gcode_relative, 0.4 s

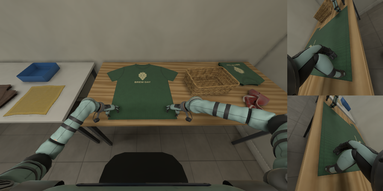R 434 -202 32, 0 0 -100, 57 82 0, 50, tips 13 8 105, 18 70 105, 4 71 105. L 430 213 33, 0 0 -100, -59 81 0, 50, tips 13 -8 104, 18 -70 106, 4 -71 105. Base. Head 0 48. Camera 97 0 649, 63 0 -78, 0 -100 0

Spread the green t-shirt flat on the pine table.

T1 G91 G1 X0.0 Y-0.2 Z-2.5 A0.0 B0.0 C0.0 S50.2
T2 G91 G1 X-0.1 Y-0.1 Z-2.4
